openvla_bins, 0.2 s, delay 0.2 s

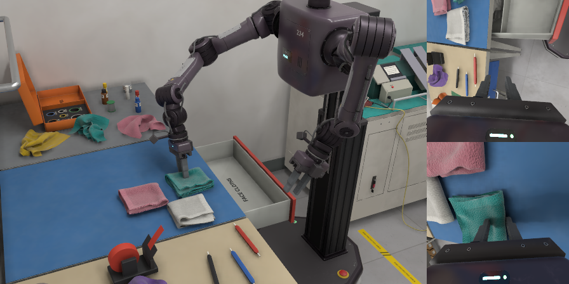R -107 111 1687, 13 96 26, -40 -19 90, 36. L 242 145 1446, -48 81 32, 79 25 56, 32. Base. Camera 1744, -1 -86 -50

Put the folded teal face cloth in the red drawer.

129 129 126 119 131 125 55 128 128 128 128 128 128 75 128 128 128
